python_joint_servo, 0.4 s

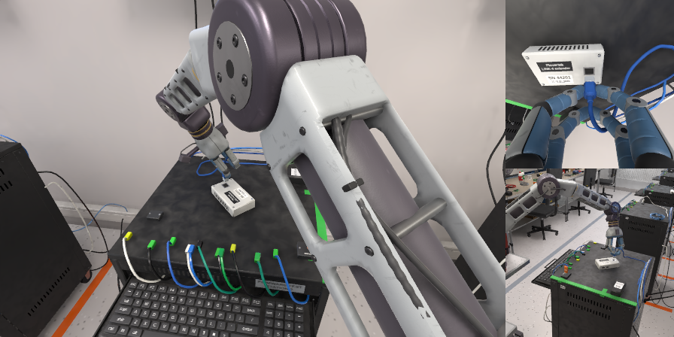R joints -40 45 71 -30 65 10, 868 356 1045, 31 -32 -89, 73 68 1, 11, tips 18 -13 146, 18 14 146, -18 4 145, -18 -5 145. Torso joints 450. Camera 281 203 1441, 83 12 -55, 14 -99 0
arm.servo_j([-0.693, 0.792, 1.234, -0.516, 1.137, 0.175])
arm.gripper.move(0.011)
arm.move_thumb(0.018, -0.013, 0.146)
arm.move_index(0.018, 0.014, 0.146)
arm.move_middle(-0.018, 0.004, 0.145)
arm.move_ring(-0.018, -0.005, 0.145)
torso.move(0.450)

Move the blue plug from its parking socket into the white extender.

arm.servo_j([-0.695, 0.795, 1.242, -0.519, 1.127, 0.183])
arm.gripper.move(0.000)
arm.move_thumb(0.018, 0.015, 0.130)
arm.move_index(0.018, -0.025, 0.121)
arm.move_middle(-0.018, -0.032, 0.118)
arm.move_ring(-0.018, 0.031, 0.118)
